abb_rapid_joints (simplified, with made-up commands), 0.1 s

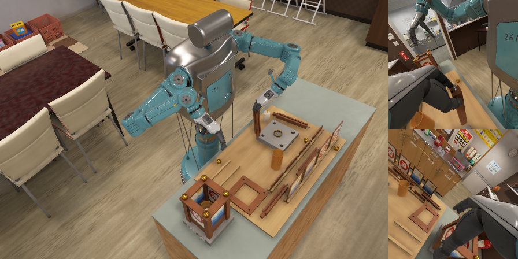R joints 61 84 -22 130 82 -89 42, 401 -360 1156, 1 0 -100, 100 0 1, 96, tips 15 -12 123, 21 106 124, 4 106 125. L joints 86 28 -75 98 115 -72 -18, 375 5 1053, -37 -1 -93, 3 100 -3, 8, tips 15 -31 124, 15 -62 125, 7 -45 63. Torso joints 321. Base. Camera 973 -955 2101, -52 45 -73, 73 68 -10
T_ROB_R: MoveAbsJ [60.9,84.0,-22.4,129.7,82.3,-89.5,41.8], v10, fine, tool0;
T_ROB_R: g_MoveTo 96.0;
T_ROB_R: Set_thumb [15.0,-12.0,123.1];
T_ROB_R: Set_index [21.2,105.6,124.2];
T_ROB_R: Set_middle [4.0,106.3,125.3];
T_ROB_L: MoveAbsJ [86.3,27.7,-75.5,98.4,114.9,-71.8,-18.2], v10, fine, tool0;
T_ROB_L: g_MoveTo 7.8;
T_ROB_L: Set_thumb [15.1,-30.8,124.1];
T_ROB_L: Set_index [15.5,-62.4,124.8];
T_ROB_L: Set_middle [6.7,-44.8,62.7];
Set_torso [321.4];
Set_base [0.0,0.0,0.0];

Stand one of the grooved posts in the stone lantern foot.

T_ROB_R: MoveAbsJ [61.0,83.8,-22.4,129.6,82.2,-89.8,41.7], v10, fine, tool0;
T_ROB_L: MoveAbsJ [85.0,33.1,-73.5,94.3,122.6,-79.5,-23.2], v300, fine, tool0;
T_ROB_L: g_MoveTo 0.0;
T_ROB_L: Set_thumb [17.3,-53.5,116.0];
T_ROB_L: Set_index [19.2,-41.3,116.3];
T_ROB_L: Set_middle [6.7,-44.9,62.8];
